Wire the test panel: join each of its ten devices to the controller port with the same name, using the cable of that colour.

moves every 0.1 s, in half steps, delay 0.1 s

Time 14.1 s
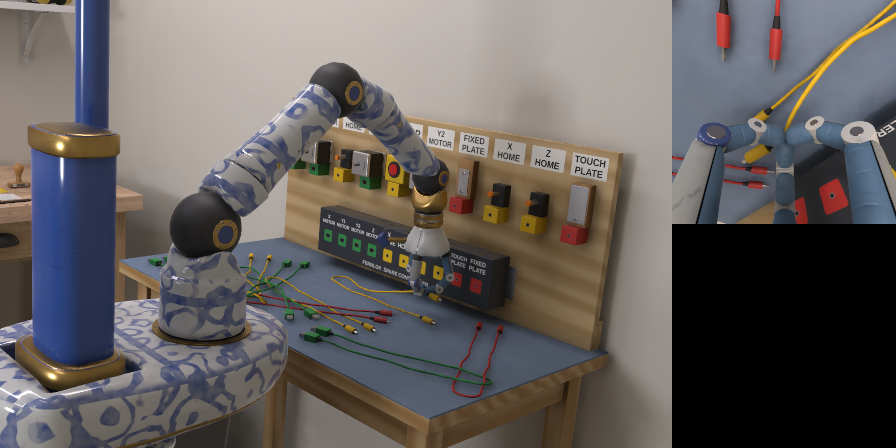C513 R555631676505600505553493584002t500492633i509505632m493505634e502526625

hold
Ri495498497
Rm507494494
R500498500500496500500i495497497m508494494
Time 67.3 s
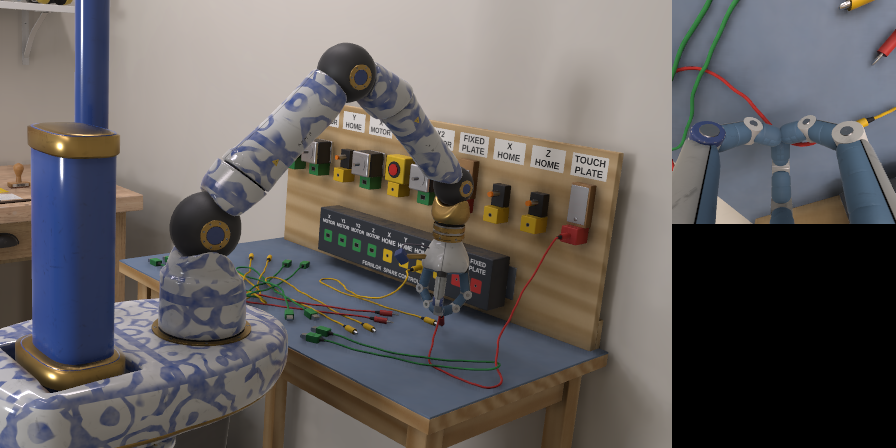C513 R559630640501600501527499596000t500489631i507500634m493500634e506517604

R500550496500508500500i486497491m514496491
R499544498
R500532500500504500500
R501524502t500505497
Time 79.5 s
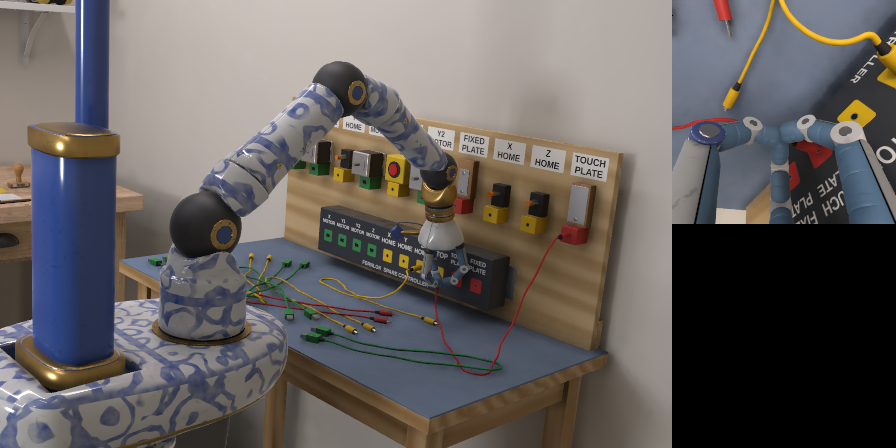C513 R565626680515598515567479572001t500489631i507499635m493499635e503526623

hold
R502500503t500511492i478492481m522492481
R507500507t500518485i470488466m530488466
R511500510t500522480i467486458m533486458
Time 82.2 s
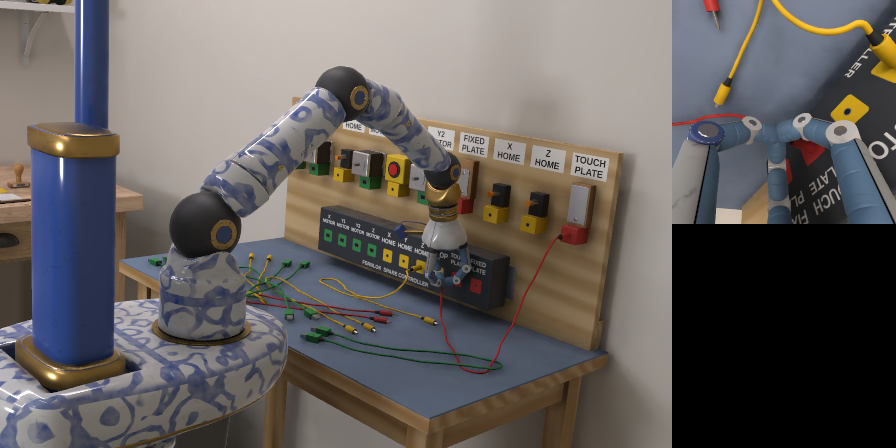C513 R567626682515598515567479572003t500488633i507495634m494495634e505528624

R489500490i466488458
Rt500522481i468489464m532489464
Rt500524478i467488460m533488460
Rt500524476i466487457m534487457
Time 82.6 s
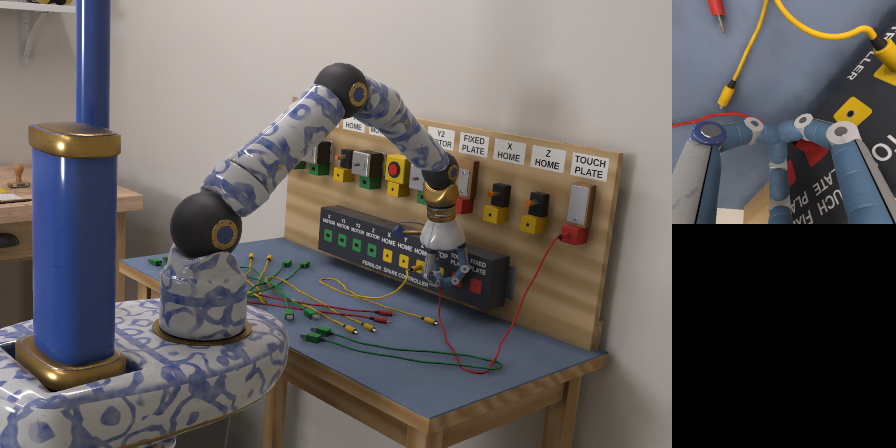C513 R566626682515598516567478571000t500489633i506497635m494497634e504526623

Rt500524476
Rt500522479i469487462m531487462
R495500496t500512488i482494480m518494480
Rt500499497i501504495m499504495
Rt500493499i509509498m491509498
Rt500492501i509509499m491509499
R499500498i507508501m493508501
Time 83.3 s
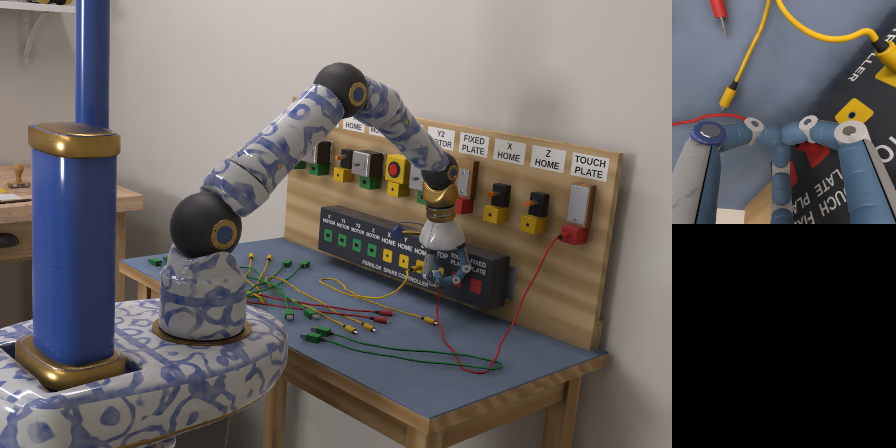C513 R565626681515598515567479572003t500489631i508501631m492502631e504526623

Rt500498501i502504501m497504501
hold
hold
Rm501500500
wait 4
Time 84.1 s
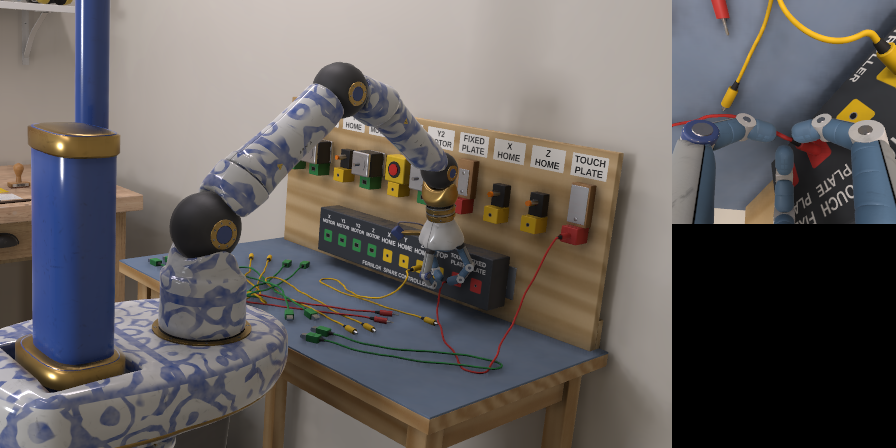C513 R565626681515598515567479572017t500483633i514509633m486509632e504526623

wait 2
R493488493
R485476488
R478462480500502500500
R474460476498506501500
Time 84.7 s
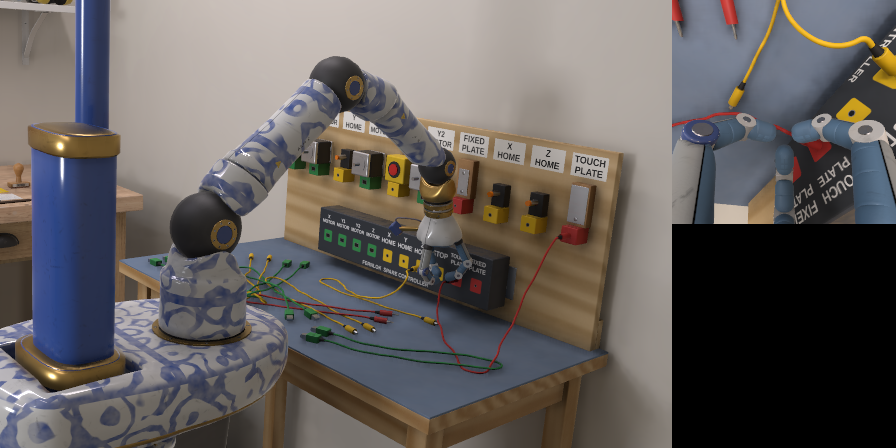C513 R563622679515598515567479571017t500483633i514509633m486509632e502524621

R477466479499520503500
R481476484498534504500
R483484487494546506500
R482486485494556506500
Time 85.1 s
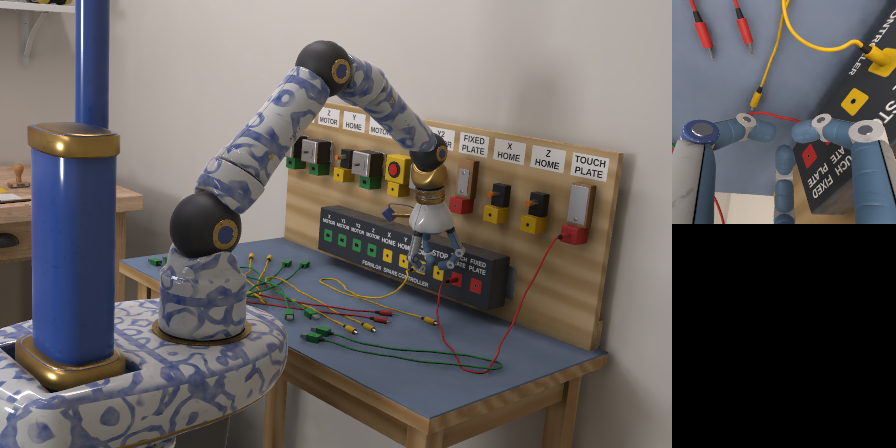C513 R558616675515598512579481558017t500483633i514509633m486509632e496517619

R483488484495562508500
R483492484496566509500
R483500484496570509500
R484508489498572508500
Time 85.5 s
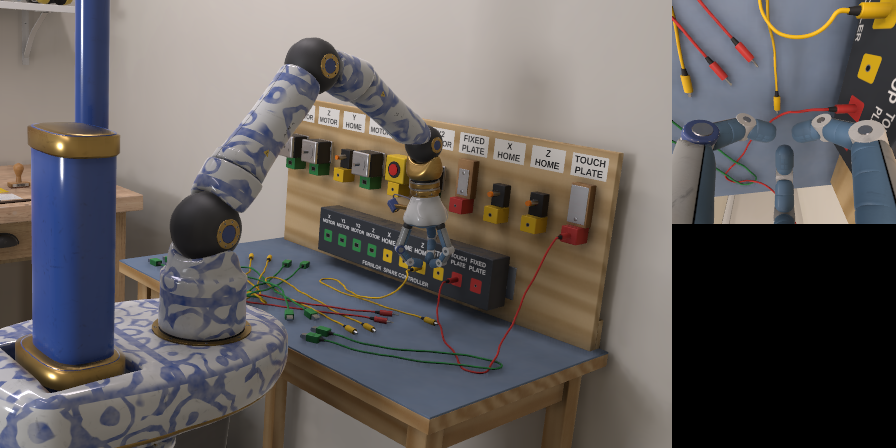C513 R554614671512599502598488516017t500483633i514509633m486509632e491517622

R490516492501570509500
R495522496501568509500
R500526500502564508500
R502524503504560507500
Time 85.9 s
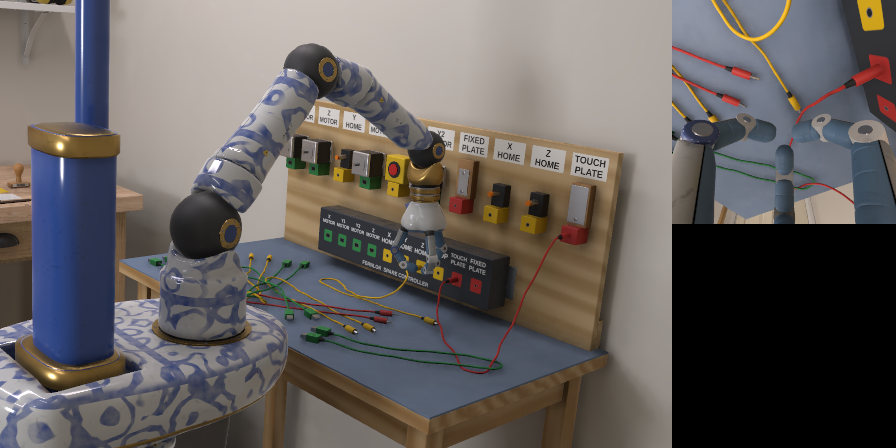C513 R552618670505600498593494465017t500483633i514509633m486509632e490519626

R504524502504552507500
R502522503503542505500
R502524503501528502500
R503524505
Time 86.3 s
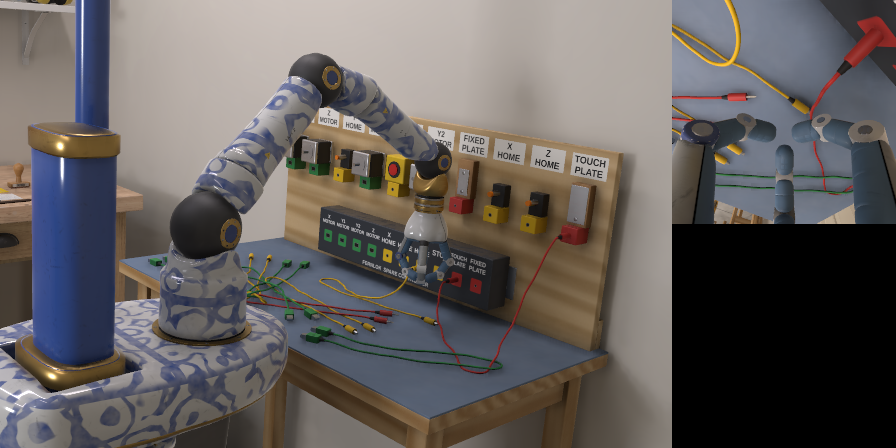C513 R553622670501600499577499436017t500483633i514509633m486509632e492523630

R502514503500502500500
hold
R499500498
hold
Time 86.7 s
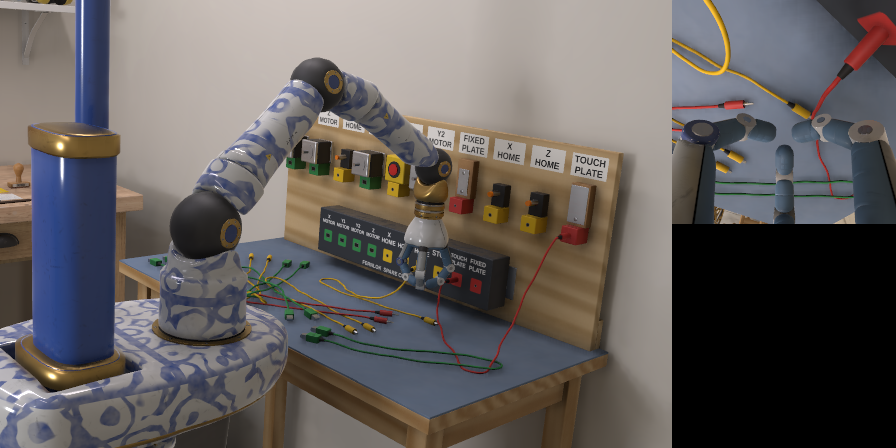C513 R553626671500600499573499432017t500483633i514509633m486509632e493525631

hold
hold
R501510502
R500522504
R500534507
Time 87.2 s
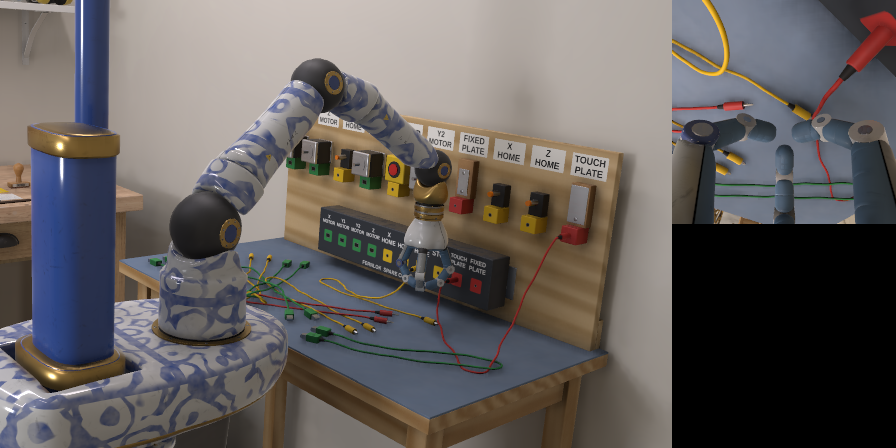C513 R553627671500600499573499432017t500483633i514509633m486509632e494526631

R500540507
R500544507
R499548506
R499544503
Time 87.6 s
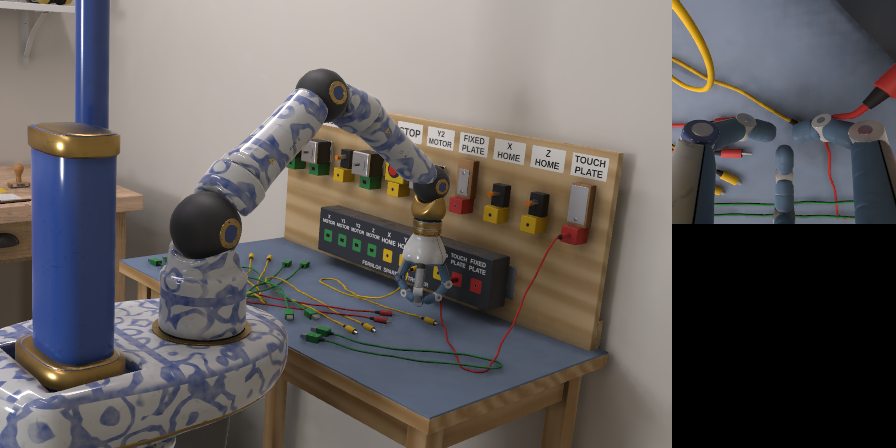C513 R553636673500600499573499432017t500483633i514509633m486509632e496530634

R501536502
R500530500i500499500
R498520501
R500510500
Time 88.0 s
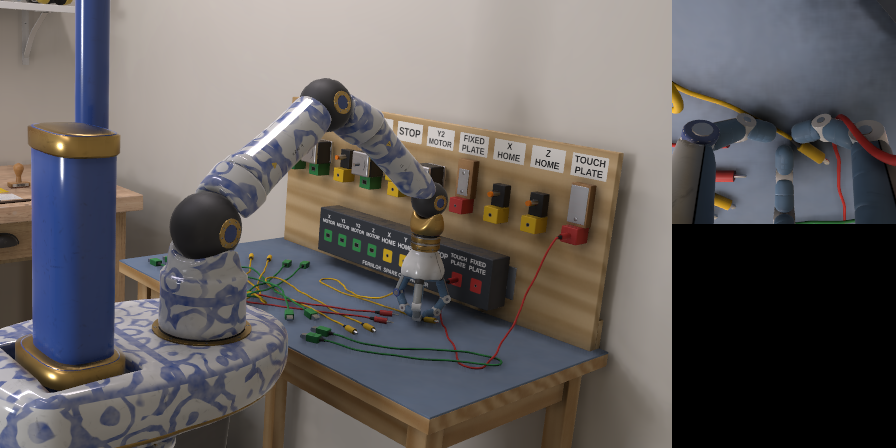C513 R553643673500600499573499432017t500484632i514508633m486509632e498534636

hold
R502506499
R500506500500500500500t500499502
Rt500499503
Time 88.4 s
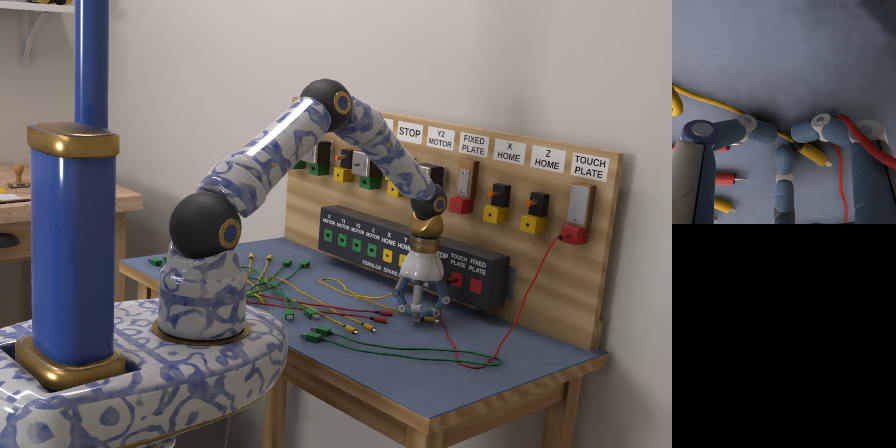C513 R553644673501600500573499432016t500484631i514508633m486509632e498534637

R502506499
Rt500500503i498499500m502498500
Rt500500502i496498500m504497500
Rt500498501i496498500
Ri496497500m504497500
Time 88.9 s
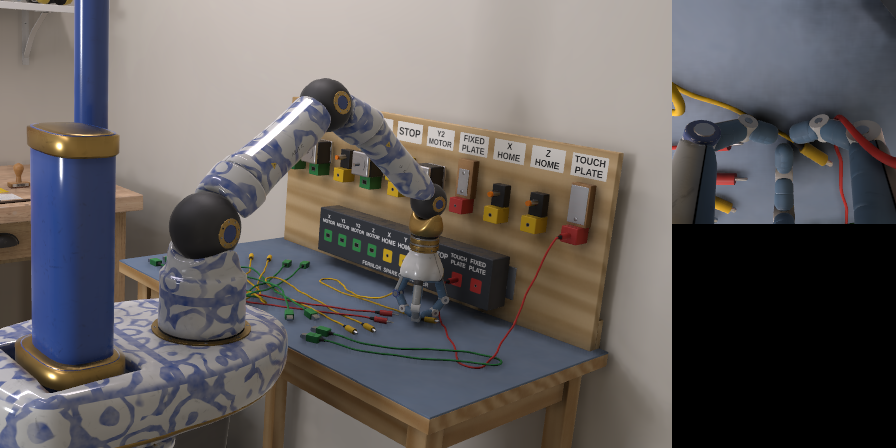C513 R553644674501600500573500432012t500485631i512507633m488507633e498534636

Ri496497500m504498500
Rt500498502i496497500m504498500
Ri495497500m504498500
Ri495497500m504497500
